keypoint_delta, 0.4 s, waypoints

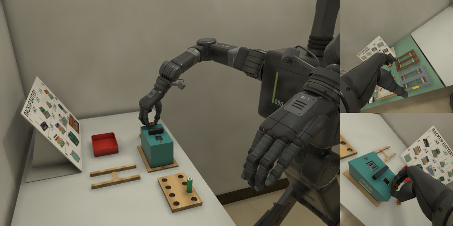R -76 505 996, 0 100 1, -83 1 -56, 17, tips 16 31 124, 24 63 125, 6 63 125, -10 42 56, -22 42 51. L 184 287 395, 0 100 0, 91 0 42, 96, tips 15 12 123, 21 -106 124, 4 -106 125, -13 -107 122, -28 -104 102. Base. Camera 627, 0 42 91, 100 0 0

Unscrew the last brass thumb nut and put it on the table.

R499500502477500499523499498t500513496i499494497m500493497r501500500l501500500 L500500500500500500500500500 B500500500
